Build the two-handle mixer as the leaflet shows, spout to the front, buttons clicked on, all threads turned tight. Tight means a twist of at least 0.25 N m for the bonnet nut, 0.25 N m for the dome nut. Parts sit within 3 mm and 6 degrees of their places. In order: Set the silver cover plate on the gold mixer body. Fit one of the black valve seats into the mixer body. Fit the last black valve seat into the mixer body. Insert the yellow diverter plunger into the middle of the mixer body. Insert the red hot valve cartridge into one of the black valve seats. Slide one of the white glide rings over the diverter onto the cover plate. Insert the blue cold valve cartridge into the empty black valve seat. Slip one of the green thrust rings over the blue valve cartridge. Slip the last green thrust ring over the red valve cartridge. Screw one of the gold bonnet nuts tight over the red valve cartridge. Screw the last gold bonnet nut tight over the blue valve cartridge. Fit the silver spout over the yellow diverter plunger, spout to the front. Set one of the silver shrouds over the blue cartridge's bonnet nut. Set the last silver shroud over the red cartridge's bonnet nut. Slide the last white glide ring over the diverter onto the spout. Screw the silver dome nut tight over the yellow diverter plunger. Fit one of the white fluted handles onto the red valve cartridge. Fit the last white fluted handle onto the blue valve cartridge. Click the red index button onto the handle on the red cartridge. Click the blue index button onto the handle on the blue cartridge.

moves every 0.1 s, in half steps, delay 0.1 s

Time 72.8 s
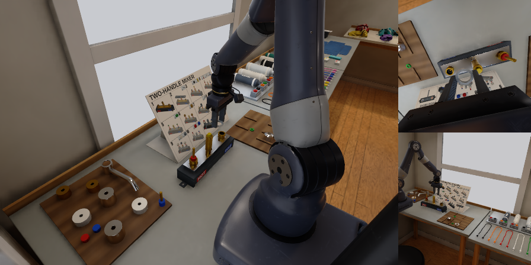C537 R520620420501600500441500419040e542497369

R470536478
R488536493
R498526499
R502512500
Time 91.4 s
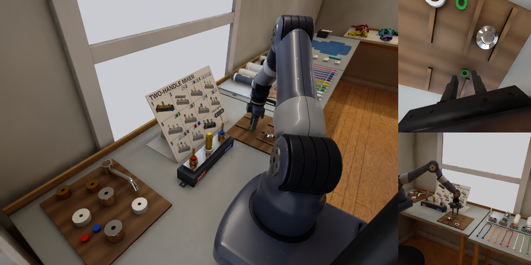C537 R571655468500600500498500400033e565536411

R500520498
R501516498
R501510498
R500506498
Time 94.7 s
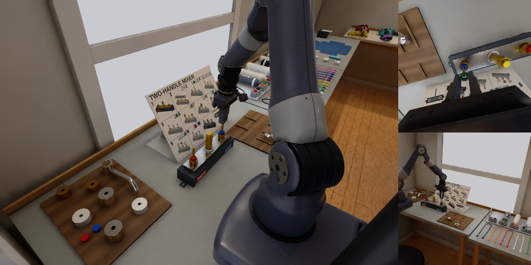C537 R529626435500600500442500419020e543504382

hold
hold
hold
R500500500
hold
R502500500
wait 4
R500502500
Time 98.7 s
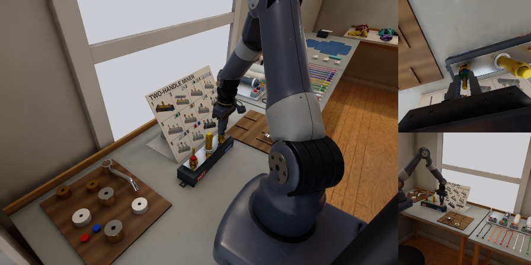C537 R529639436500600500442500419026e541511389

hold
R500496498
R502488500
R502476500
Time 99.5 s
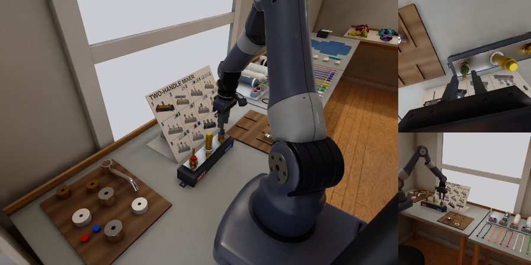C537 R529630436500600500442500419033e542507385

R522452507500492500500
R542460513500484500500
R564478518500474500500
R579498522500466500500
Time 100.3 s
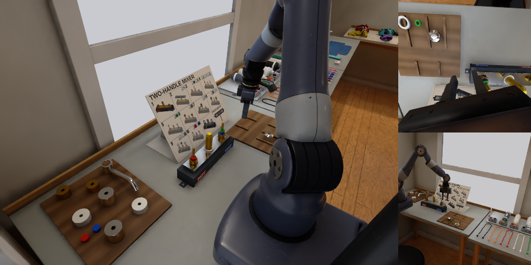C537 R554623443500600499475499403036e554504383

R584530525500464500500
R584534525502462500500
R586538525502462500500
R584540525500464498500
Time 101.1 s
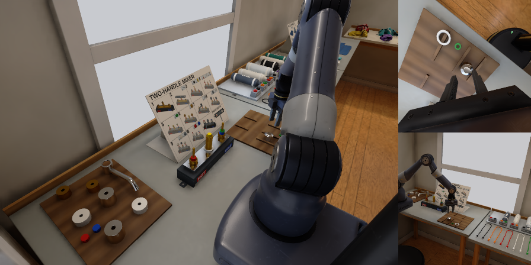C537 R592641455500600499530499405036e574520398

R562552518502472500500
R544546514500480498500
R527536508500488498500
R511526504
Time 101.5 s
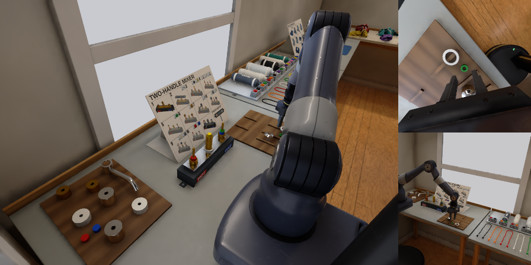C537 R605652459500600499548499412036e583532404

R504512499
R501502498502500500500
hold
hold
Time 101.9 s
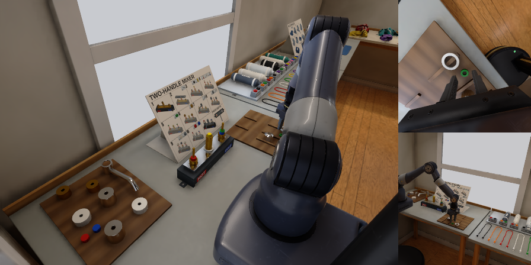C537 R606655459500600499549499413036e585535405

R498498499
hold
R498498499
R498498499
R498498499
R498498499
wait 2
R500506498
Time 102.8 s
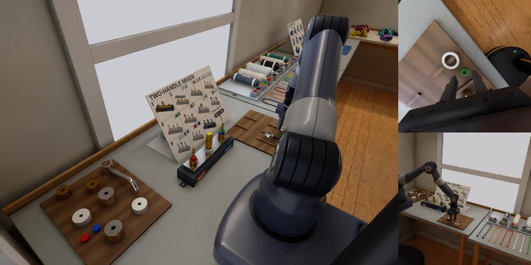C537 R605654459500600499548500413036e584534405

R500516498
R500522498
R500522500
R500516500
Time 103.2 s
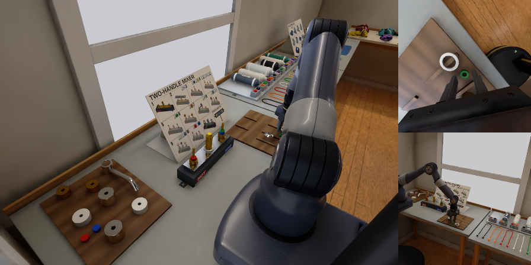C537 R605658459500600499548499413036e585536406

R500510498
R500504498
hold
R498500499500500500474
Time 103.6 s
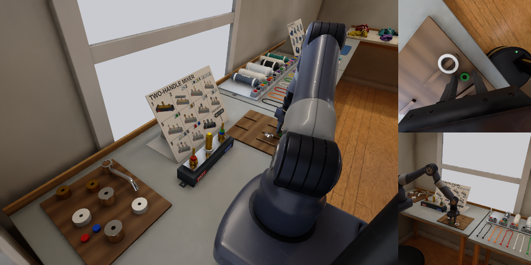C537 R605660459500600499548499413036e585538407

hold
hold
R500498498
hold
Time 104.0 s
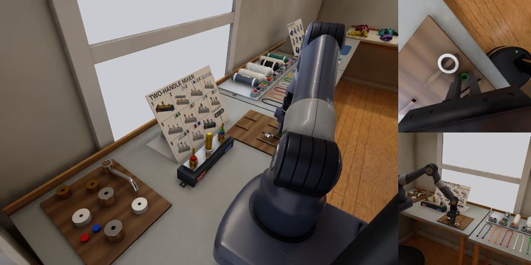C537 R605661459500600499548499413019e585538407

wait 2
R500496498
R500482498
R498462499
R486440491500504500500
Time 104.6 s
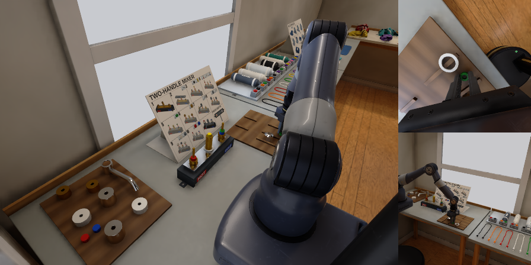C537 R605658459500600499548499413019e585537407

R471428482500508500500
R449428467500514500500
R430436457500522500500
R420446451498524500500
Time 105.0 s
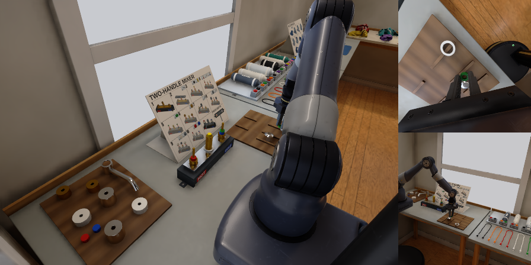C537 R597643454500600500541500409019e580525400

R418454448498526500500
R413458447500526500500
R413462447500526500500
R413466447499526502500
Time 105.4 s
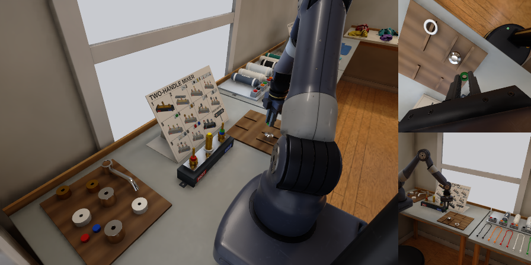C537 R578633443501600500522500402019e569511391

R411468445499528502500
R411472445500528500500
R411474445500526500500
R411476445498528500500
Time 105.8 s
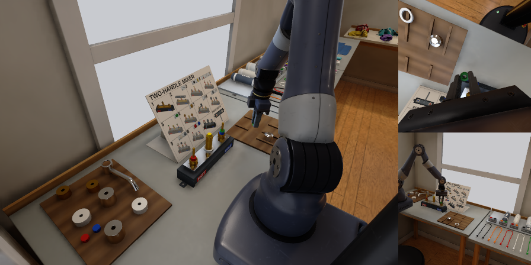C537 R559627431501600500501500400019e558502380

R411478445499528502500
R408480444500528502500
R408480444500528500500
R411484445498528500500
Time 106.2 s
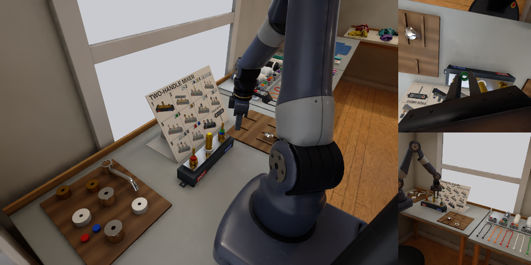C537 R539622419501600500480500402019e549497370

R409486446499528502500
R409490446500528502500
R408494444500528502500
R409500446499528502500
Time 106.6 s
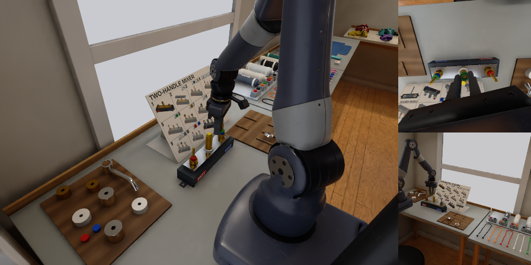C537 R519619407501600500459501409019e542494361

R414508449498526500500
R429520460498522500500
R448528471499516502500
R472528484500508502500
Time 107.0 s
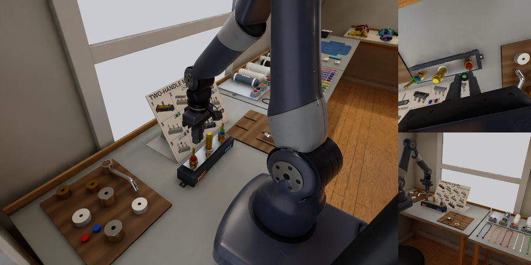C537 R502622396501600500443500418019e534495358

R492524494
R500514500
hold
hold
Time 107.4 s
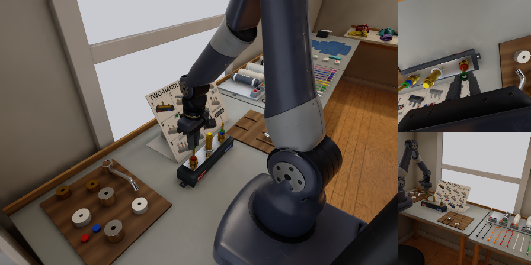C537 R499626395501600500442500419019e529497361

hold
hold
hold
R504500501
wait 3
R502500500
R502502500
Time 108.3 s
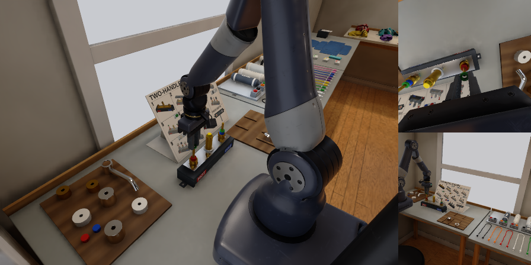C537 R500627395501600500442500419019e530497361

R502504500
R500506500
R500506500
R502504500
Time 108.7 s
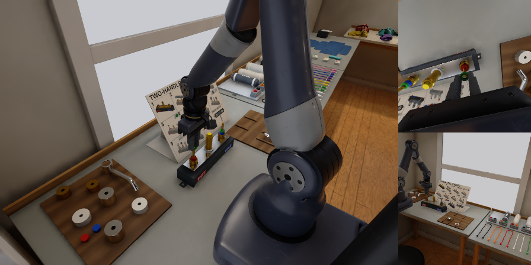C537 R500628395501600500442500419019e529497362

R502504500
R502506500
R500506500
R500508500
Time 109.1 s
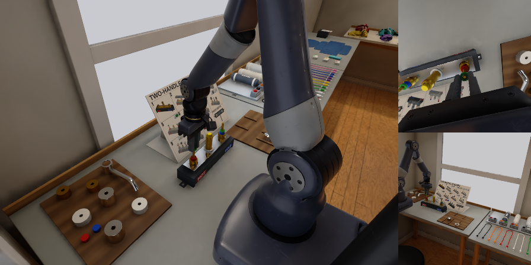C537 R500629395501600500442500419019e528498362

R500510500
R502510500
R502510500
R502510500
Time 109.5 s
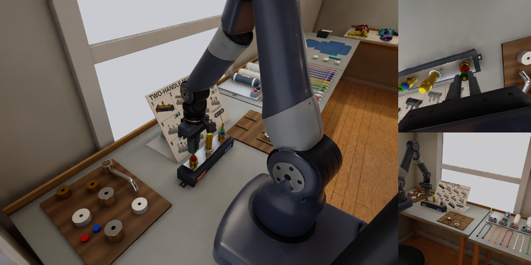C537 R500631395501600500442500419019e527499364

R502510500
R502512500
R500512500
R500510500
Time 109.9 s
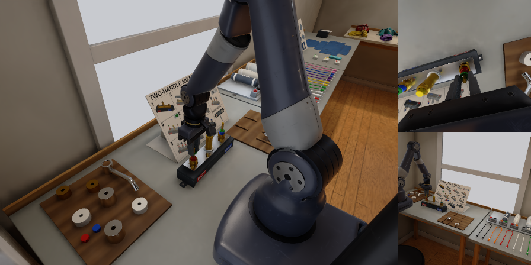C537 R500634395501600500442500419019e526500366

R500510500
R502510500
R502510500
R502510500
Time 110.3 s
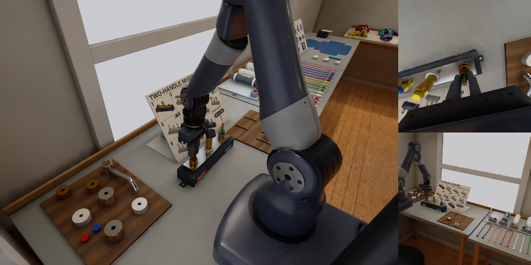C537 R500636395501600500442500419019e524502367

R502510500
R502508500
R500506500
hold
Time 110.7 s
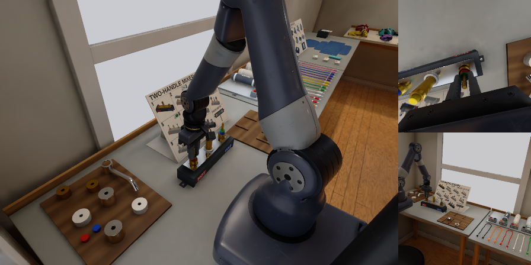C537 R500638395501600500442500419019e523503369

hold
R502500500
hold
hold
R502500500500502500514
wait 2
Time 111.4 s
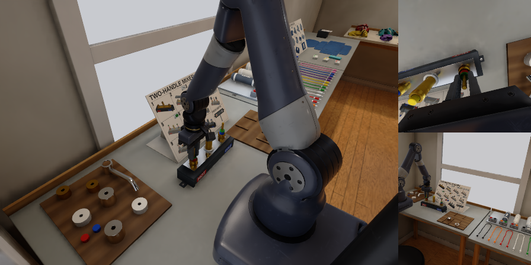C537 R500639395500600500441500419023e523503369

hold
hold
R500486500
R500468500
R502448500
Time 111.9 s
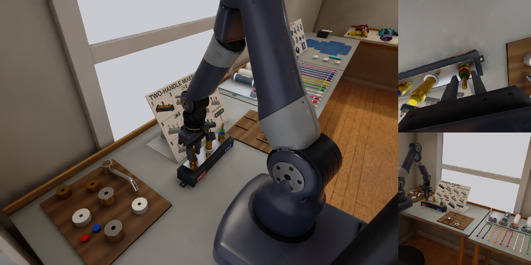C537 R500638395501600500441500419033e523503368

R502432500500500500521
R489430496
R467440491
R439460486
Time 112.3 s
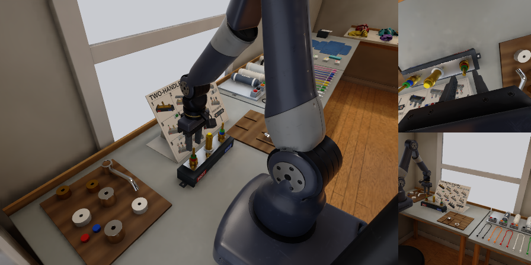C537 R499625395500600500441500419042e530496359

R415482479
R401500474
R399510475
R399518475
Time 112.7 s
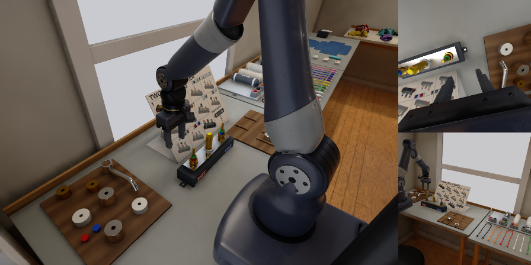C537 R482619391501600500441501419054e524497356

R397522475
R401526474
R404530476
R404532476
